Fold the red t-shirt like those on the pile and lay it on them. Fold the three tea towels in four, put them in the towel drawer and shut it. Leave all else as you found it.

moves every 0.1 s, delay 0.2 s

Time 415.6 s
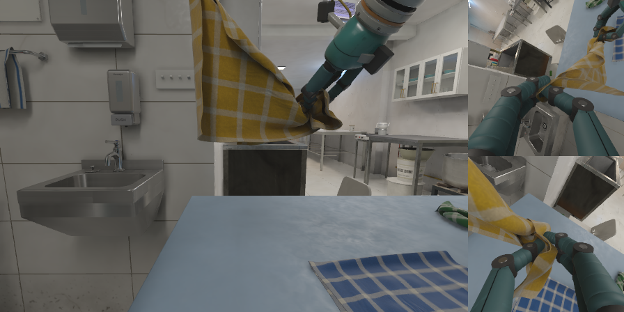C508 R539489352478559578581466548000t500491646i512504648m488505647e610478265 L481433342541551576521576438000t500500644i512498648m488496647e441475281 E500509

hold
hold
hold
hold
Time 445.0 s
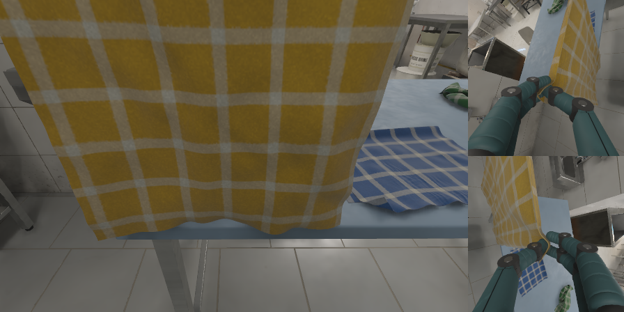C534 R532450294468571563511437577000t500497646i512508648m488505647e620434250 L463450294552560561520561423000t500500644i512499647m488496647e385472258 E500534

R501518490498499500500 L500517490498501500500
R501517490498499500500 L500516490
R501516492498500500500 L499515492
R500511503499500500500 L499510504
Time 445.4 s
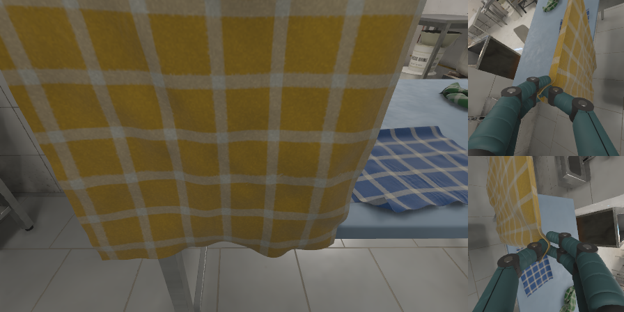C534 R532458289468572561510439578000t500497646i512508648m488505647e622436249 L463457290552562559519559421000t500500644i512499647m488496647e383477255 E500534

R500505515501500500500 L499505516e504508503
R501502521502500500500 L499502522501500500500e506507505
R501502522 L500501523502499500500
R500501521502500501500 L499500522502499500500
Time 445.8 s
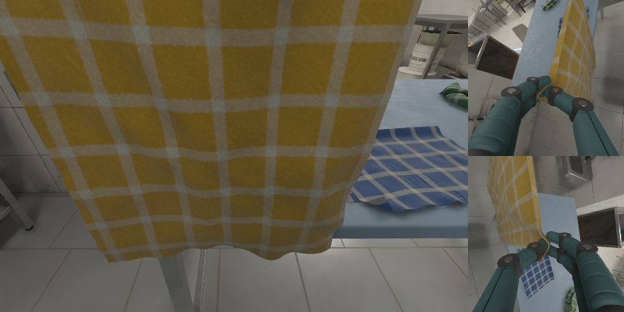C534 R532461292468572561511438578000t500497646i512508648m488505647e622438249 L463461293552562559519559421000t500500644i512499647m488496647e383481254 E500534

R500500521503501501500 L499500521502499500500
R500501522 L499501522503499500500
R500502522502500500500 L500501523
R501502522502500500500 L499501523502499500500
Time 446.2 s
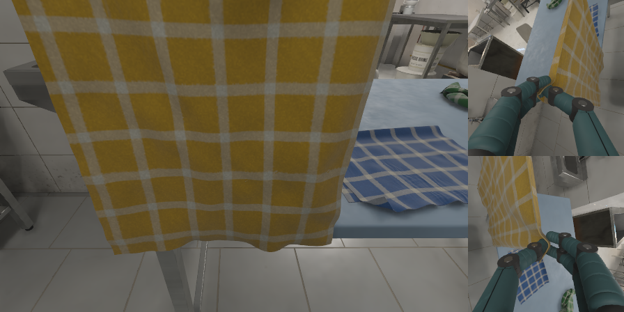C534 R532461302468570564511436576000t500497646i512508648m488505647e621440252 L463461302552560561520561423000t500500644i512499647m488496647e385483256 E500534

R501501522502500500500e498503503 L500500522503499500500
R500501522503500500500e498503503 L500501522
R500501521 L499501522502499500500
R501506521502501501500 L499505521502499500500
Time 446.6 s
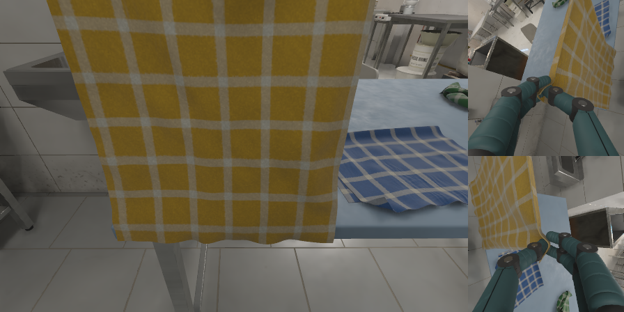C534 R532462311469568566511434574000t500497646i512508648m488505647e620443255 L463462312551558564521564426000t500500644i512499647m488496647e387485257 E500534

R501508520 L499507520
R500509518 L500509519501499500500
R500510518501500500500 L500509518502499500500
R500510518502500500500 L499509518
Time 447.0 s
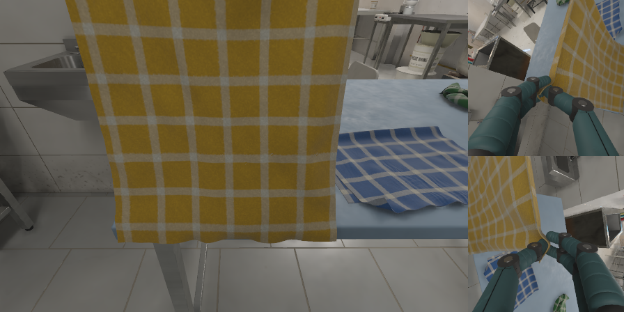C534 R532464320469567568512432572000t500497646i512508648m488505647e618445257 L463464321551556565521565427000t500500644i512499647m488496647e389486258 E500534

R501509519 L499509519502499500500
R501510519502500500500 L499509519
R500510518 L500509519
R501510518501500501500 L500509518501500500500
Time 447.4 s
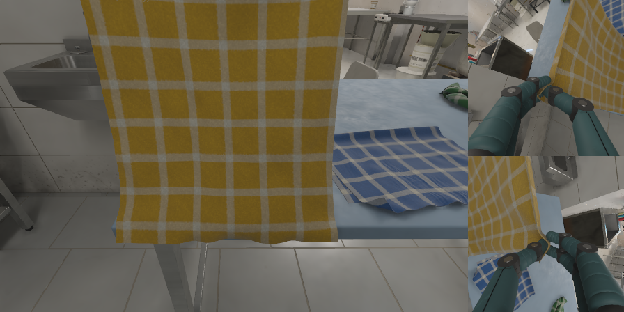C534 R531468328469565569512431571000t500497646i512508648m488505647e617448260 L463468329550555567522567429000t500500644i512499647m488496647e391489258 E500534

R501510518501500501500 L499509518502500500500
R501513518 L499513518
R500515518 L499516517
R500518517e496507505 L500517517
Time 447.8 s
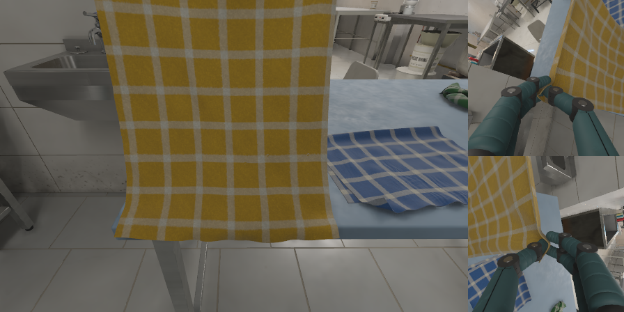C534 R531472336469564570512429570000t500497646i512508648m488505647e615452262 L463472337551554568522568430000t500500644i512499647m488496647e393491259 E500534

R500518517 L500517517
R501517517 L500516516
R501517517 L499516516
R500517517 L499517517
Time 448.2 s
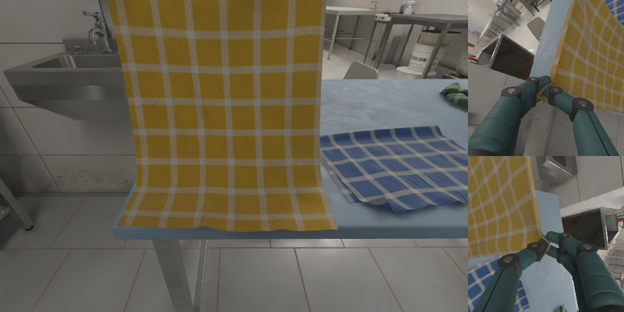C534 R531480344469564570513429570000t500497646i512508648m488505647e613455264 L463479344551554567522568430000t500500644i512499647m488496647e395495260 E500534

R500517517 L500517517
R500517517 L500517517
R501517516 L500517516
R501518514501500500500 L500518514501499500500
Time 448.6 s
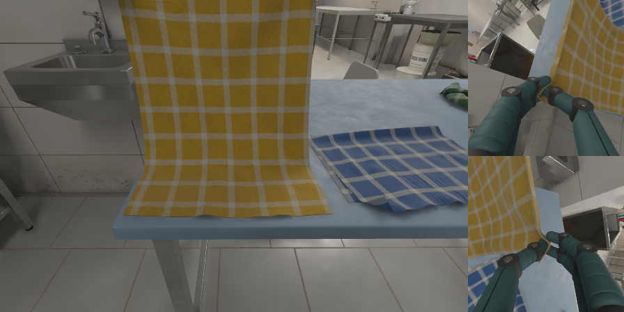C534 R531487352469564570513429570000t500497646i512508648m488505647e610460267 L463487352551554568522568430000t500500644i512499647m488496647e398497261 E500534

R500518512502500500500 L500518512502499500500
R500519511502501500500 L499519511502499500500
R500519511502501500500 L499518511
R500519511 L500519511502499500500
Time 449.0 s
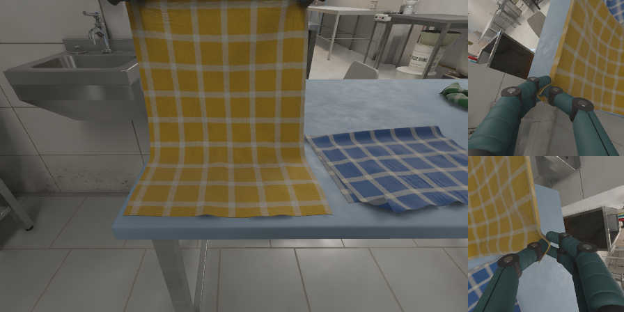C534 R531495358469563571513428569000t500497646i512508648m488505647e608465269 L463495358550552569522569431000t500500644i512499647m488496647e401500261 E500534

R500518511502500500500 L500519511
R500518511e496509502 L500519511501499500500
R500517510502500500500e496508502 L499517510502499500500
R500511506e497505501 L499511506
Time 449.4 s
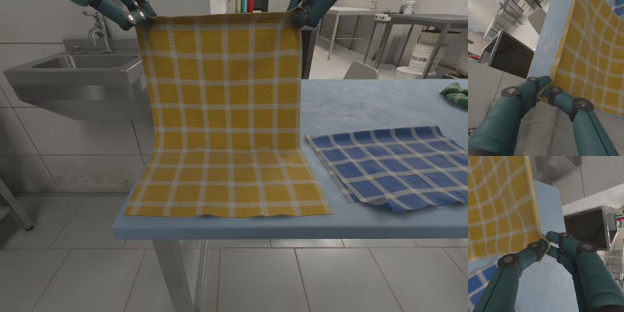C534 R531503363469561573513427567000t500497646i512508648m488505647e605471270 L463503363550551570523570433000t500500644i512499647m488496647e403504261 E500534

hold
hold
hold
hold
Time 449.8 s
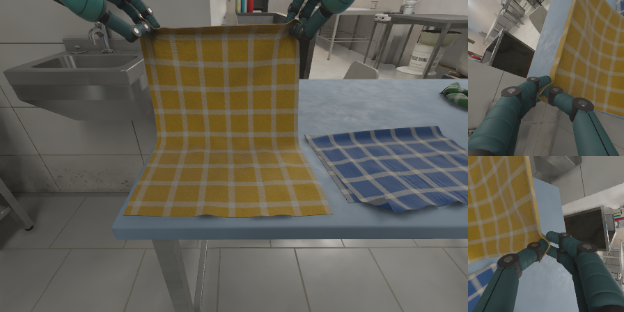C534 R531507365469560574513426566000t500497646i512508648m488505647e604473271 L462507366549550571523571434000t500500644i512499647m488496647e405506261 E500534

hold
hold
hold
hold
